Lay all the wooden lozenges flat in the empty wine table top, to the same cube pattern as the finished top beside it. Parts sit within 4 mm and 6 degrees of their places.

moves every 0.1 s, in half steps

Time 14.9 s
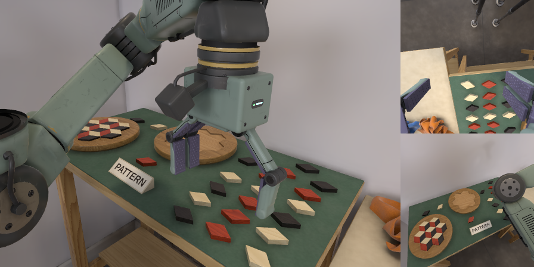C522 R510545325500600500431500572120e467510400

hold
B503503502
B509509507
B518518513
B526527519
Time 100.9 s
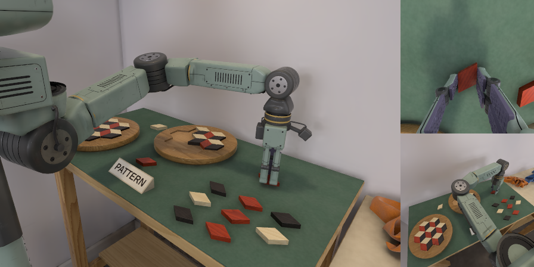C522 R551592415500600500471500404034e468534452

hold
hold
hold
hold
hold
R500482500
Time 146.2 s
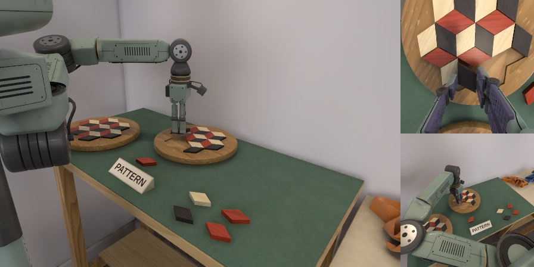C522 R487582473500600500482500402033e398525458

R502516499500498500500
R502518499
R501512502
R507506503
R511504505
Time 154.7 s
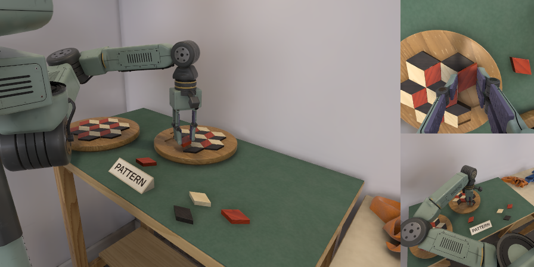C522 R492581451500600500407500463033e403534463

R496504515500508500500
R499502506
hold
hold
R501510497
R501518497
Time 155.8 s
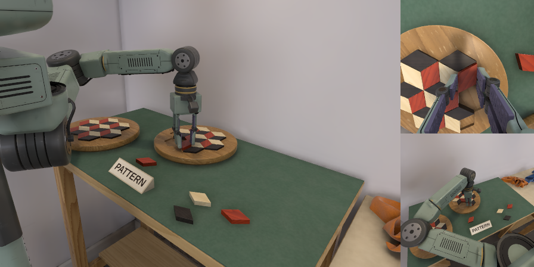C522 R492585452500600499406500465033e403535463

R503506501
R500504500
R499502498501500502510
R499502498501500502503
hold
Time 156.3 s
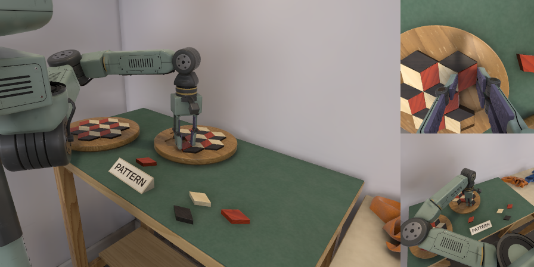C522 R492586452500600500406500465036e403535463

hold
hold
R500502500
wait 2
R500488500
R501476497500500500506
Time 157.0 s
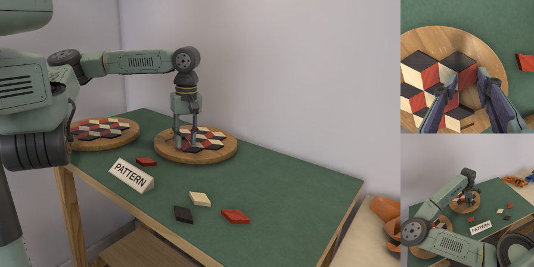C522 R492584452500600500406500465037e403535463

R503474483
R507480464
R514488438
R517492414
R520498400
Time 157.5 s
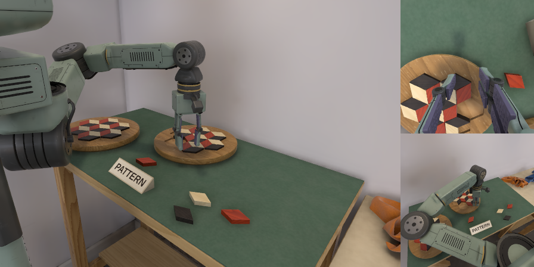C522 R495580436500600500406500465042e408530463

R520500397
R522500396
R521500395
R522504393
R520508397e583496495
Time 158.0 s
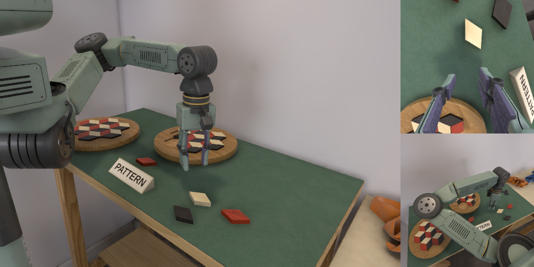C522 R501581408500600501406500465042e426523461

R520514407e587518500
R517520421e578514494
R511518442
R508512461
R504504481
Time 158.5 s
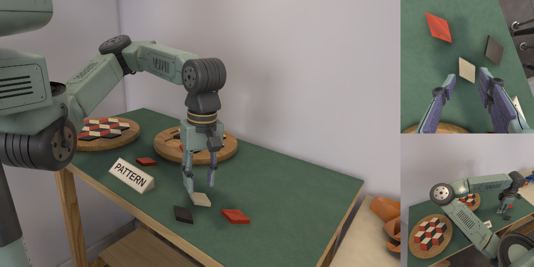C522 R504585391500600500406500465042e444524459

hold
hold
hold
R501520502499502498500
R502536499
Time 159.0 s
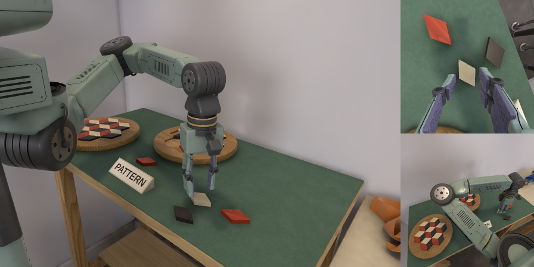C522 R504587391500600500406500466042e445525459

R500536500
R500524500
R500514500
hold
hold
R500500500500500500483
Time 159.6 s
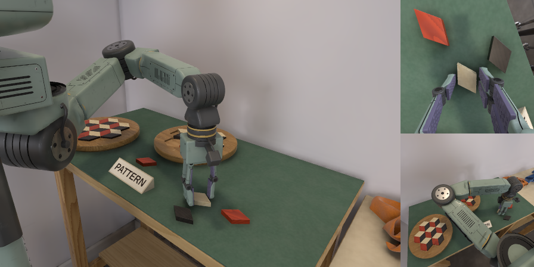C522 R504592391500600500406500466042e445527460

hold
hold
hold
hold
hold
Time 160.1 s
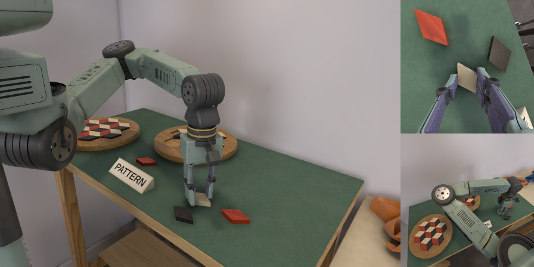C522 R504592391500600500406500466034e445527460

hold
hold
R500480500
R499460503
R496452519
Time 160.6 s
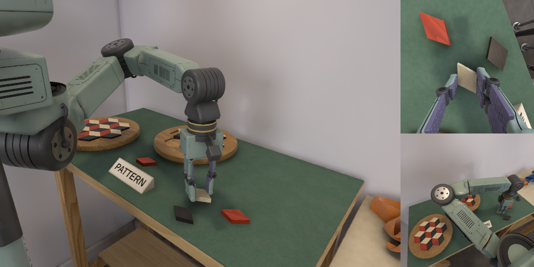C522 R504588391500600500406500466033e445525459

R490458538
R482468567
R477478588
R476488600
R474496604
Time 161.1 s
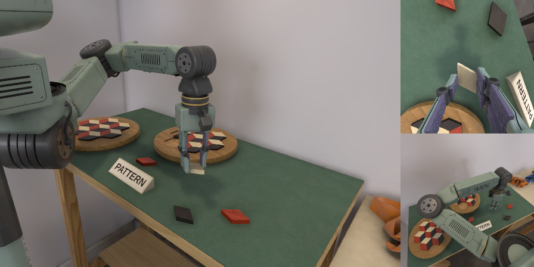C522 R500580410501600499406500466033e426528463

R472500608
R472502608
R473502610
R473502610e436502490
R473500610e441484484
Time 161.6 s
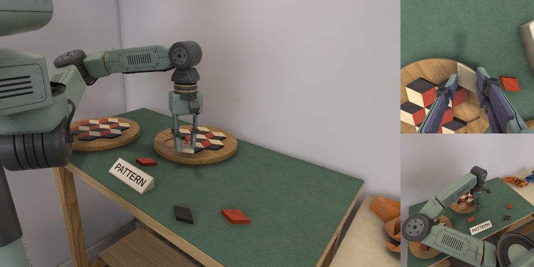C522 R492580439500600499406500466033e406535463

R473500607e452490486
R475502599503498501500
R478504582
R485508563
R491508540
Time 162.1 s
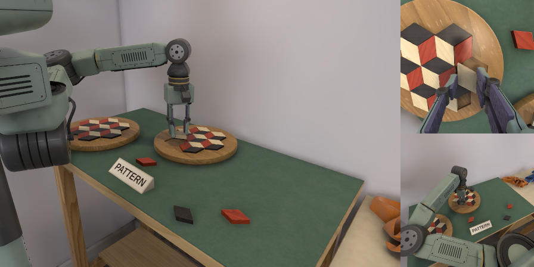C522 R486581463500600499406500465033e397535461

R498504518
R499502506
hold
hold
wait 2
R501510497
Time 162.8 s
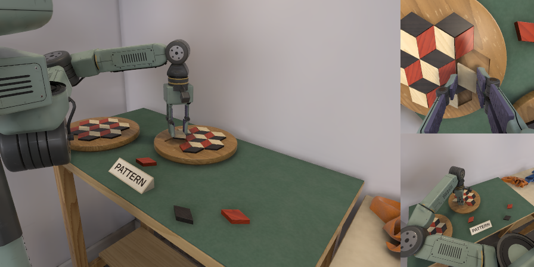C522 R485582465500600500406500465033e396536461

R502518496
R501518497
R502510499
R507506503
R512504504
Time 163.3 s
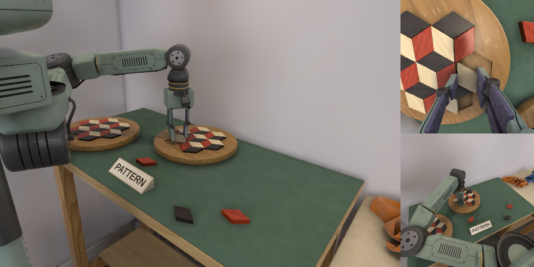C522 R486585465500600500406500465033e397537462

R508504502
R503504501
hold
R498502501
hold
R498502501498500501510
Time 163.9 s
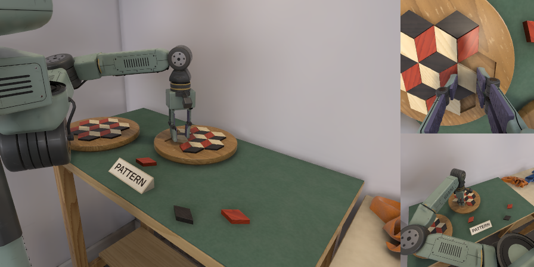C522 R487586465500600500406500465033e398538462

R500502500498500501503
R500502500
hold
hold
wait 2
R500488500
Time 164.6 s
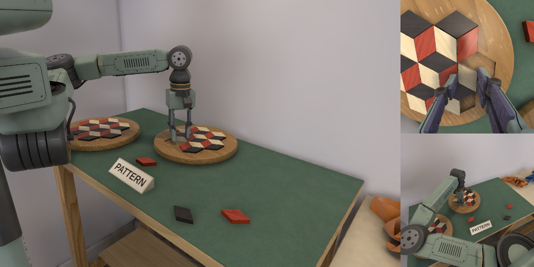C522 R487586465500600499406500465036e398538462

R501476497500500500506
R502472482500502500500
R504478459
R508488432500504500500
R509494410500504500500
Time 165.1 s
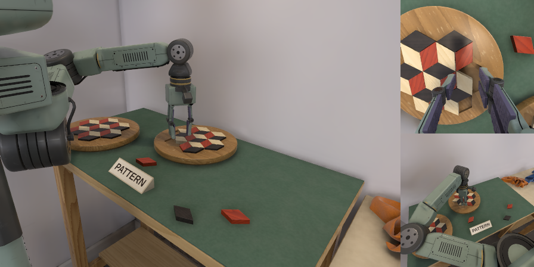C522 R488580457500600499406500467042e399534462

R509498395500504500500
R509500388500504500500
R511500387498506501500
R512500388
R511500387498504501500
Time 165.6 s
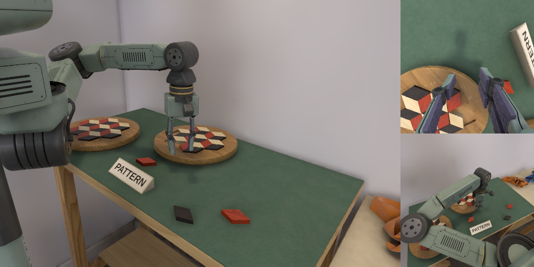C522 R491580428500600500404500471042e408529462

R511500387499504498500
R511500387499504498500
R512500386497504499500
R512504386498506501500e604498497
R511508387e613502492
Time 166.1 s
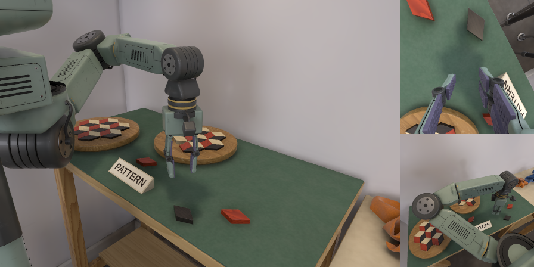C522 R493580398500600500403500475042e429522461

R510516397497504499500e610514488
R510518411497504499500e603518484
R507516435e574512484
R505512458499502498500e547500483
R503506479
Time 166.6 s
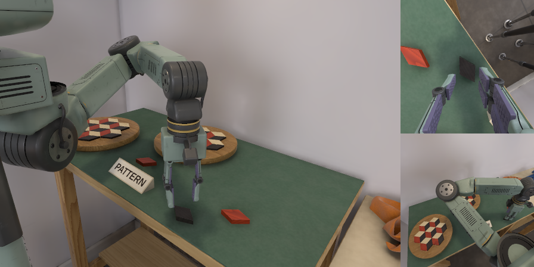C522 R495584377500600500403500478042e452524456

hold
hold
hold
R500518500
R500536500
